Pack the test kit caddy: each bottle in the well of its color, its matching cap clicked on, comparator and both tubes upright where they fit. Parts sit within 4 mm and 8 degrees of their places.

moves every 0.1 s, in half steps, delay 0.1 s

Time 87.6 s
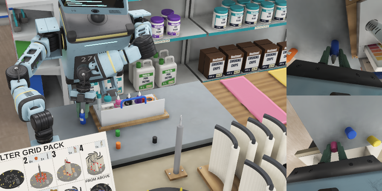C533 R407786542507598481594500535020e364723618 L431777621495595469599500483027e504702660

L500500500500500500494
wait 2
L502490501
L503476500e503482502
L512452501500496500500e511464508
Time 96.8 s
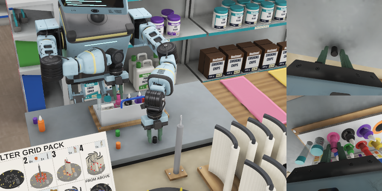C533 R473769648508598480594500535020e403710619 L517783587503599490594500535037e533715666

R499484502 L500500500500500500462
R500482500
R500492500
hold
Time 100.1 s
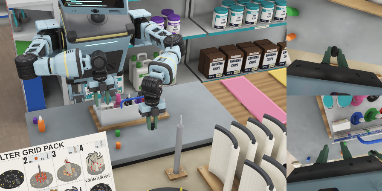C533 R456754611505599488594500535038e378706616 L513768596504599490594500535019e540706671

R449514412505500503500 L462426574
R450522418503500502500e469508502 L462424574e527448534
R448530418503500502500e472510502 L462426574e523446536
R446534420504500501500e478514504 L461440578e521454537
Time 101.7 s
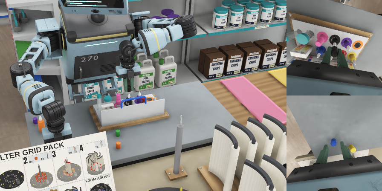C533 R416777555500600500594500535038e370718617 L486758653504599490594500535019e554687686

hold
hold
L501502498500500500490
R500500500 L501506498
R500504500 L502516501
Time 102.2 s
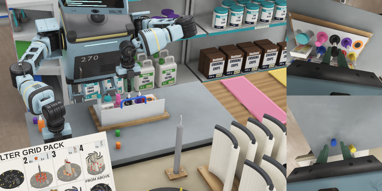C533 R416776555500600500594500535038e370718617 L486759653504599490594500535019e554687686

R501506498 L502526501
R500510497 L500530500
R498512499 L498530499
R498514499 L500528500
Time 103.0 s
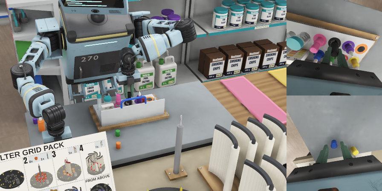C533 R416782555500600500594500535038e370720617 L486768653504599490594500535019e553692684

R501518496 L502534501e502520494
R502516497 L502536501e502518494
R501512498 L502534501e497512493
R500510497 L502520501e498508496
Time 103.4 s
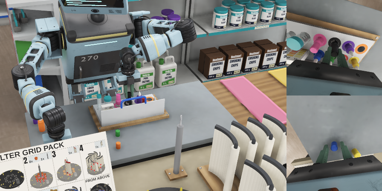C533 R416785555500600500594500535038e371722617 L486768653504599490594500535019e553691684

R500508497500500500487 L502506501502500501504e500504500
R501504498 L502494501
L500484500
L499482502
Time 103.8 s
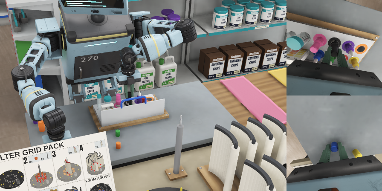C533 R416786554500600500594500535025e371722617 L486766653503599490594500535019e554691684

R500500500
hold
R500502500500500500475
hold
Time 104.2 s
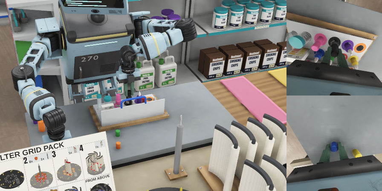C533 R416786554500600500594500535024e371722617 L486765653503599490594500535019e554690684

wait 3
R500500500
hold
hold
R500494500500500500504 L501510498
R502484501 L501518498500500500511
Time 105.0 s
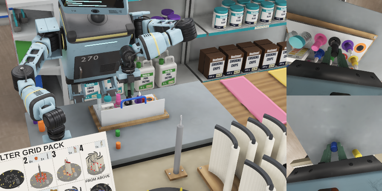C533 R416786554500600500594500535020e371722617 L486765653503599490594500535019e554691684

R504468505 L500514500
R507454515
R518452533
R527458551
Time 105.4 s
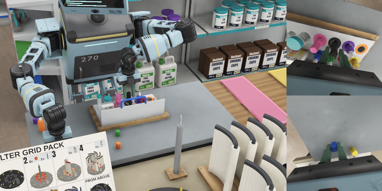C533 R417778557500600500594500535020e368718617 L486768653503599490594500535030e554692684

R536464563
R541468571 L500498500500500500514
R544470573 L500488500
R544468573 L503472500
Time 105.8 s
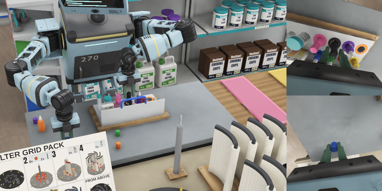C533 R426770571500600500594500535020e364715618 L486767653503599491594500535039e554691684

R545470571 L510448503
R546470570e511480498 L524432507
R549470569 L554444517502500501500
R551470570 L585468526504500501500e559492579
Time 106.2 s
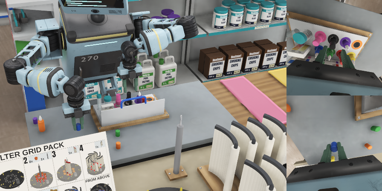C533 R434764584500600500594500535020e364712618 L488757654503599490594500535044e556687688

R553470567 L601482530504500501500
R554470566 L604486533504500501500
R556474567500500500500 L606490534
R557480565 L607490532504500501500
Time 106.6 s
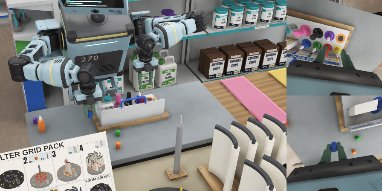C533 R447757601500600500594500535020e373708616 L512751660502600493594500535044e574690713

R558488563 L609488533e537528600
R560496565 L607488532504500501500e528526596
R562500564 L607488532504500501500e521532588
R564502562 L606488534504500501500e514532581
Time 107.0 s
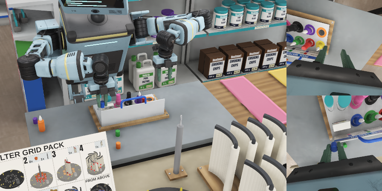C533 R459755613500600500594500535020e382707616 L532749666501600495594501535044e580695730

R564508562 L607488532504498498500e508526572
R563512560 L607490532504498498500
R553516550 L601492530504500501500
R541520539 L591494528504500501500
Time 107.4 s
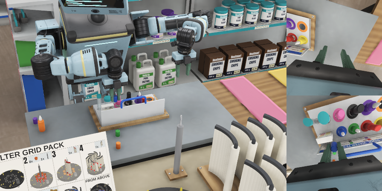C533 R473756627500600500594500535020e396707618 L555747673500600498594500535044e582702746

R524516522 L560498519
R510510507 L530502509
L510502503
hold
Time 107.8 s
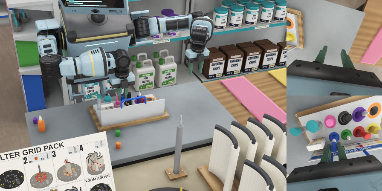C533 R479760632500600500594500535020e403709619 L570746678500600500594500535044e582706753

hold
hold
hold
R500504500500500500490
R500508500
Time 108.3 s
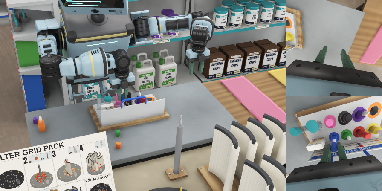C533 R479760632500600500594500535020e403709619 L570746677500600500594500535044e582706753

R500520500
R500528500
R500530500
R501528498
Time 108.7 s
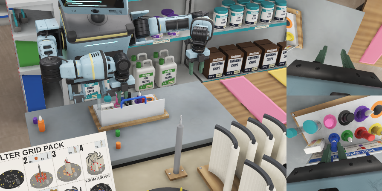C533 R479764632500600500594500535020e403711619 L570746677500600500594500535044e582706752

R500526500
R502524501
R500522500
R500524500
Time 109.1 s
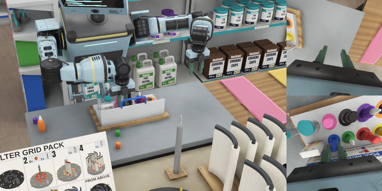C533 R479769632500600500594500535020e403714619 L570746678500600500594500535044e582706752

R500530500
R500534500
hold
R500530500
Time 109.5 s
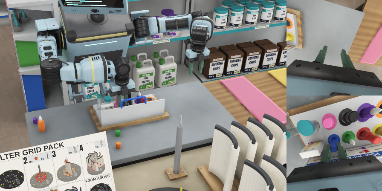C533 R479769632501600499594499535020e403714619 L569746678500600500594500535044e582706752

R500518500
R500502500502500501504e500492500
R500490500
R499480502
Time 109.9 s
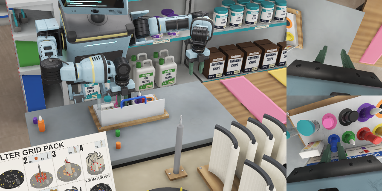C533 R479769632500600500594500535020e403713619 L570746677500600500594500535044e582706752

R499482502
hold
hold
hold
hold
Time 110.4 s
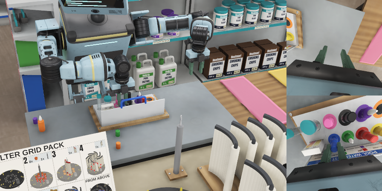C533 R479766632500600500594500535020e403711619 L570746677500600500594500535044e582706752

hold
R500510500
R500520500500500500511
R500516500
hold
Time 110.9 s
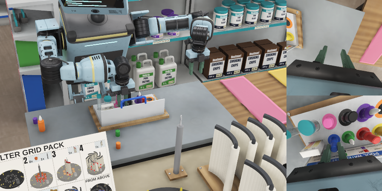C533 R479769632500600500594500535031e403713619 L570746677500600500594500535044e582706752

hold
hold
hold
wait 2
R500498500500500500514
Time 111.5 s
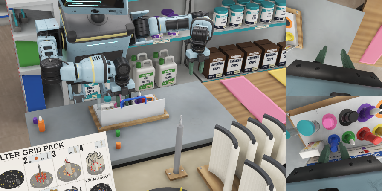C533 R479769632500600500594500535031e403713619 L570746677500600500594500535044e582706752

R500490500
R498476499
R492452497
R482436494497500500500
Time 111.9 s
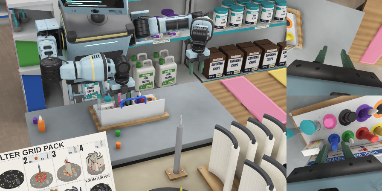C533 R479765632500600500594500535045e403712619 L570746677500600500594500535044e582706752

R456450486496500499500
R427472478494500498500
R409490472492500497500
R403498468491500496500
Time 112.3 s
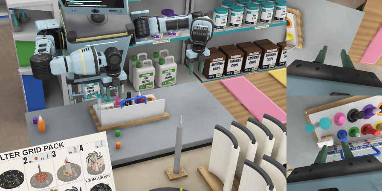C533 R464756628502600495594500535045e388706616 L570746677500600500594500535044e582706753

R400502468491500496500e394496501
R402504469491500499500
R400504468491500499500
R400504468491500499500
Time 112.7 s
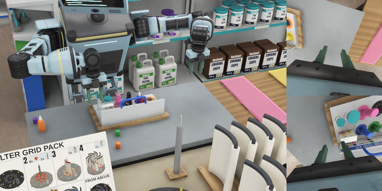C533 R445756622504599489594500535045e370706617 L570746678500600500594500535044e582705753

R402502469491500496500
R402504469491502496500
R399506470491502499500
R399504470491500499500e398508557
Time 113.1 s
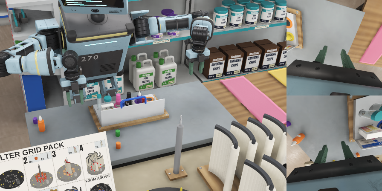C533 R421757615507598482594500535045e340709627 L570746677500600500594500535044e582706753

R402504469491500499500e403508564
R402502469492500497500e409508573
R402502469492500497500
R408506471490500497500
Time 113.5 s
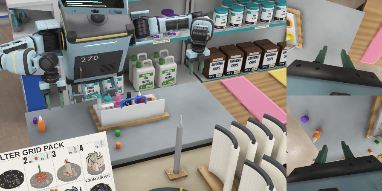C533 R399758608510596475594499535045e320711643 L570746677500600500594500535044e582706753

R423520477
R446526483496500499500
R473526490
R491518496
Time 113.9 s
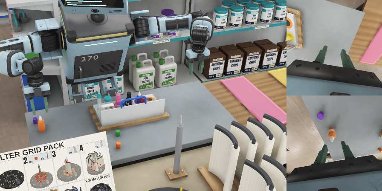C533 R387762605511595472594500535045e312713653 L570746678500600500594500535044e582706753

R498510499
hold
hold
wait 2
R502510501
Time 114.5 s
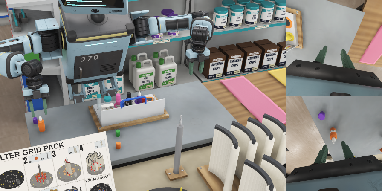C533 R386764604511595472594500535045e311714654 L570746677500600500594500535044e582706753

R500526503
R499550502
R500564500498500499494
R500554500
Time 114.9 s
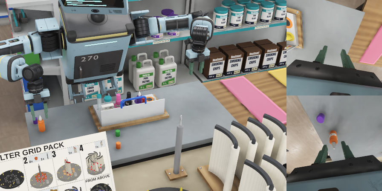C533 R386772605511595472594500535045e311715654 L570746677500600500594500535044e582706753

R500532500500500500494
R500514500500500500494
R500504500500500500494
R500500500
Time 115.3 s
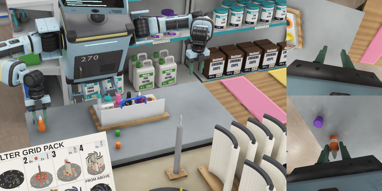C533 R386778605511595471594500535032e311717654 L570746677500600500594500535044e582706753

R500500500500500500494
hold
R500500500500500500494
hold
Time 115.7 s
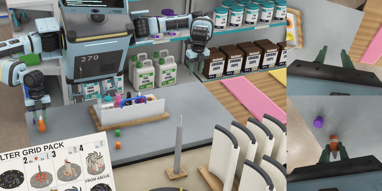C533 R386778605511595471594500535026e311717654 L570746677500600500594500535044e582706753

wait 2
R500488500
R503474502
R519456508500496500500
R537444517500490500500
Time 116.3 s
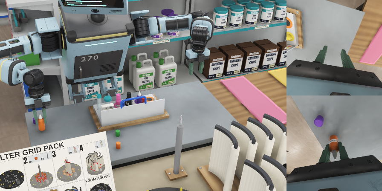C533 R387775605511595471594500535026e311716654 L570746677500600500594500535044e582706753

R564444528500484500500e529484459
R585452539500480500500e546482442
R595458543500478500500e556482435
R598460545500476500500e572480431
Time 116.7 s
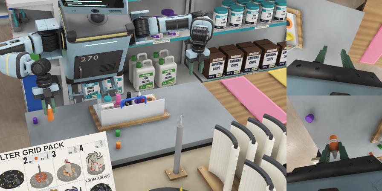C533 R399764611514595472589500545026e317713646 L570746677500600500594500535044e582706752

R596460544500476500500e576476434
R598458545501476498500
R598458545501478498500
R597460547500478500500
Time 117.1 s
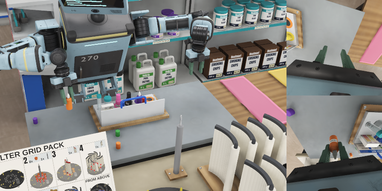C533 R423754621519595476579500562026e339707628 L570746677500600500594500535044e582706752

R598462545500476500500e602466457 Le500502500
R598464545501476498500e602464467
R600476546501476498500
R601486548500476500500
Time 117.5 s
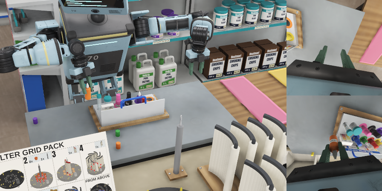C533 R445745631523595479567500575026e362700619 L570746677500600500594500535044e582706752

R603498549500476500500
R603504549501476498500
R603510549501474498500e606498502
R603512549500474500500
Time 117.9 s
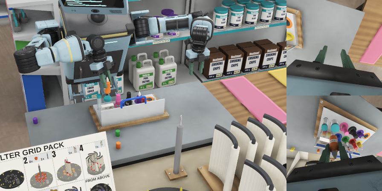C533 R465745640525595484554500584026e381700617 L570746677500600500594500535044e582706752

R601512548498476499500
R603512549500476497500
R601512548501476498500
R600516549501476498500
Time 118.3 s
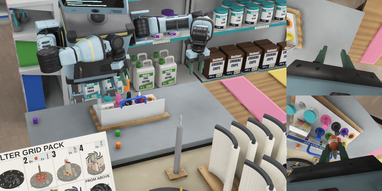C533 R487748651528595488537500593026e404700620 L570746677500600500594500535044e582706752

R592528543500478500500
R578544536500482500500
R557564526500486497500
R537576517500490497506
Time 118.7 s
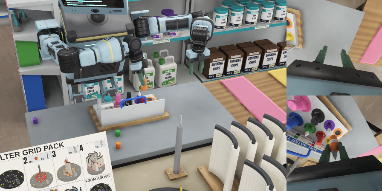C533 R507754660529595494522500598026e423705628 L570746678500600500594500535044e582706752

R520560507
R508532503500498500500
R503512500
hold
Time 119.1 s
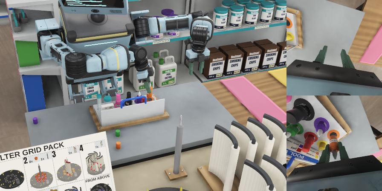C533 R513766663530595495517500599026e428711630 L570746677500600500594500535044e582706752

hold
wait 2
R500502500
R500506500
R500516500
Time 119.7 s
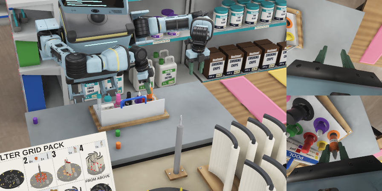C533 R513767663530595495517500599026e428712630 L570746677500600500594500535044e582706753

R502526501
R502534501
R500536500
R500528500
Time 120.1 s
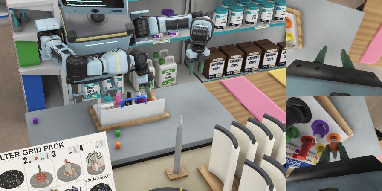C533 R513773663530595495517500599026e428715630 L570746677500600500594500535044e582706753

R500520500
R500510500
R500502500500500500511
hold
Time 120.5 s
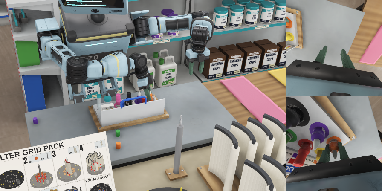C533 R513777663531595495517500599032e428717630 L570746677500600500594500535044e582706753

hold
hold
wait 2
R500488500500500500508 L494502491500500500494
R497470500 L486504478
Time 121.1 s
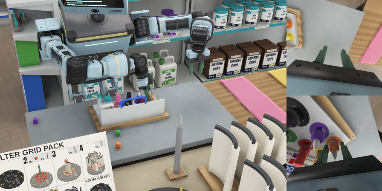C533 R513777663530595495517500599037e428717630 L570746677500600500594500535044e582706753

R491440496500502500500 L470508452
R480422490500506503500 L454512430
R453430476502512504500 L443514418e494466412
R427452465501518506500 L438516414e487464407
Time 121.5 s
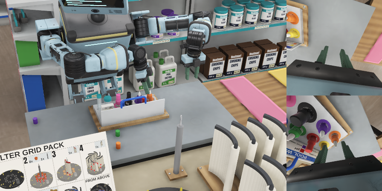C533 R508762660529596494521500598045e424709628 L560749663500600500594500535038e581700737

R408470457503524507500e425470464 L436516415
R398480454501526508500 L434516416
R396488453501528508500 L434516421
R396490453504528508500 L432516422
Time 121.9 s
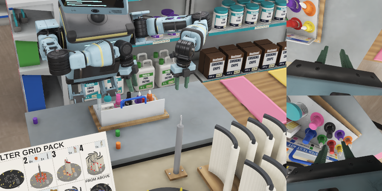C533 R487757651522597490539500592045e406704620 L546752646500600500594500535038e576695716

R394488452504528508500 L429516425
R394486452504528508500 L425518427
R396486453504528508500 L424522431e452498419
R395488455504528508500 L421524432e445500419
